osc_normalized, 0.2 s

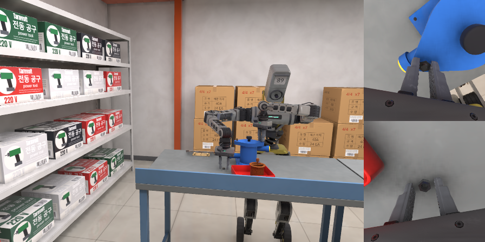R 528 -310 855, 0 0 -100, -5 -100 0, 31. L 375 -93 1003, -1 0 -100, -71 -70 0, 16. Base. Camera 2009 -240 1384, -96 -21 -17, -22 98 1

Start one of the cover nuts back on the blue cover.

[-0.002, 0.001, 0.002, 0.000, 0.000, 0.000, 0.99, 0.000, 0.001, 0.000, -0.011, -0.004, -0.001, 0.52, 0.000, 0.000, 0.000]
